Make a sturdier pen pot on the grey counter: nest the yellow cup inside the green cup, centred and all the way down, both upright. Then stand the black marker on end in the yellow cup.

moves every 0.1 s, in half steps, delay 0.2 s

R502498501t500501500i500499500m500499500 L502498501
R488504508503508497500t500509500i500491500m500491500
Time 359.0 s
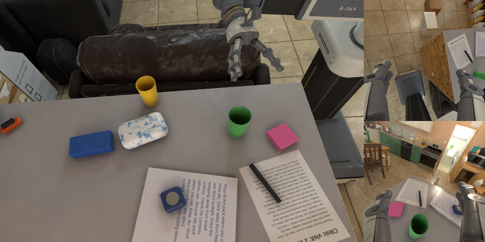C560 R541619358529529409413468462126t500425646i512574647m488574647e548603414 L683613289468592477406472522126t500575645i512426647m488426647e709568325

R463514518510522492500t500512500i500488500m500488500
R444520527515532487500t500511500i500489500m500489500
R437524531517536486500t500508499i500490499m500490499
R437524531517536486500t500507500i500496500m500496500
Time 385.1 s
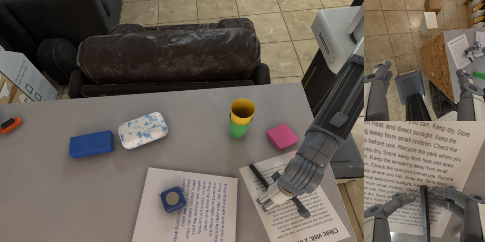C560 R557693293500600500414500449029t500476629i512522630m488522630e572629313 L683613289468592477406472522126t500575645i512426647m488426647e709568325

Rt500498501
hold
Rt500505500i500496500m500496500
R500498500i500495500m500495500
hold
Rt500503500i500495500m500495500
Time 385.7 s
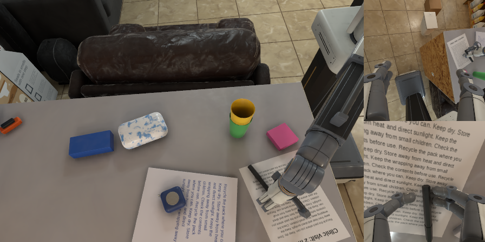C560 R557693293500600500414500449029t500476629i512523630m488523630e572629313 L683613289468592477406472522126t500575645i512426647m488426647e709568325

Rt500502500i500495500m500495500
Rt500502500i500495500m500495500
Rt500503500i500495500m500495500
Rt500504500i500495500m500495500
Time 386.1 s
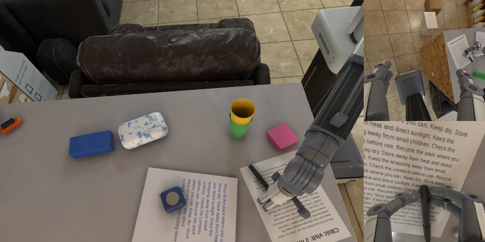C560 R557693293500600500414500449019t500481629i512517630m488517630e572629313 L683613289468592477406472522126t500575645i512426647m488426647e709568325

Rt500504500i500495500m500495500
Rt500499500i500495500m500498500
R501498503t500501499i500499499
Rt500504498i500497498m500497498
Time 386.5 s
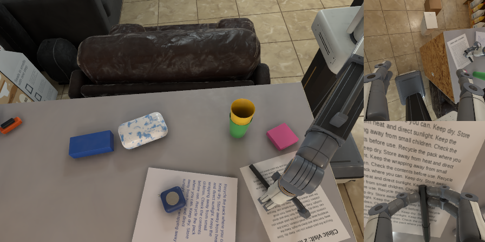C560 R557693293500600500414500449011t500484630i512512631m488512631e572628313 L683613289468592477406472522126t500575645i512426647m488426647e709568325

Rt500506498i500497498m500495498
Rt500506497i500496498m500495498
R502490501
R502478501t500506497
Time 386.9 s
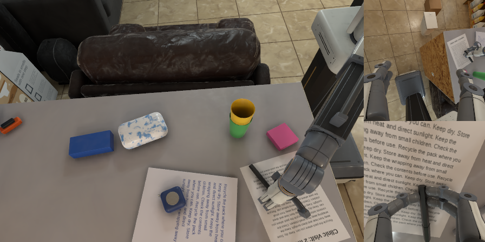C560 R557693293500600500414500449010t500484629i512511630m488512630e572628313 L683613289468592477406472522126t500575645i512426647m488426647e709568325

R502462501498500499500
R501446503493500497500i500496498
R498428504485500495500
R497410505474502490500
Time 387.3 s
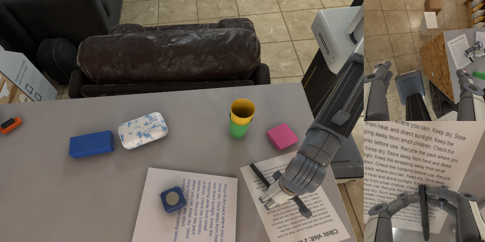C560 R557690293500600500414500449009t500485629i512510630m488511631e572626313 L683613289468592477406472522126t500575645i512426647m488426647e709568325

R497398507465502486500
R495394511460502486500
R496396514460502486500
R495396515462502487500
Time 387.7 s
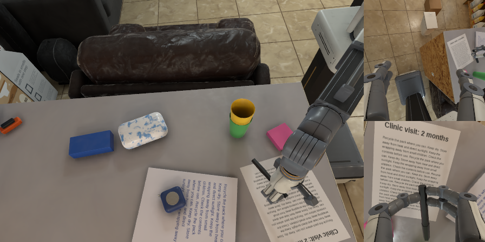C560 R557673293507598484413498450009t500485629i512510630m488511631e569613322 L683613289468592477406472522126t500575645i512426647m488426647e709568325

R493398519463502485500
R491398524461502484500
R489402533461502484500
R488406545460500486500
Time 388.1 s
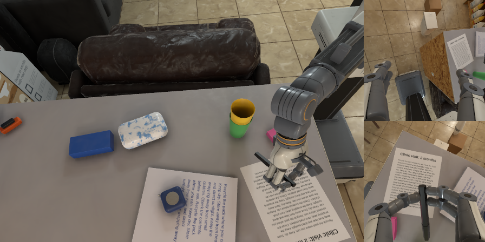C560 R556650295516588455412492453009t500485629i512510630m488511631e564598341 L683613289468592477406472522126t500575645i512426647m488426647e709568325

R487414558460500486500
R483424569461502484500
R483438580461502484500
R481452588461502484500
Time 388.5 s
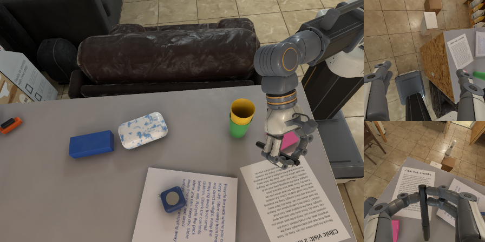C560 R553634302522573436411489456009t500485629i512510630m488511631e561593355 L683613289468592477406472522126t500575645i512426647m488426647e709568325

R481464595463500485500
R478474596462500487500
R477482597460502486500
R478488600461502484500
